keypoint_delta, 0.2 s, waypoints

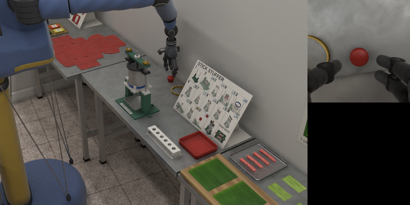R 119 1253 2223, 4 100 2, -32 -1 95, 60, tips 0 -42 176, 15 40 178, -15 40 178. Base. Camera 1330, 1 56 83, 100 -1 0

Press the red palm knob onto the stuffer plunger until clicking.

R500504500501500497498500505t500500500i500501500m500500500 B500500500
